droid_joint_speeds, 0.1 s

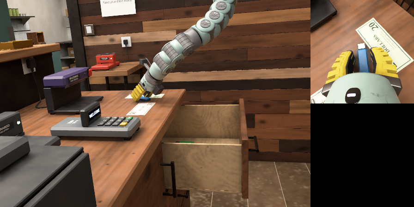R joints -45 3 -21 11 82 17 89, 399 344 236, 67 21 -71, 29 -96 -1, 38. Torso joints 852. Camera -639 874 513, 84 -48 -26, -51 -86 -8

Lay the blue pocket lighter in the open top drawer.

[0.00, 0.00, 0.00, 0.00, 0.00, 0.00, 0.00, 1.00, 0.000]
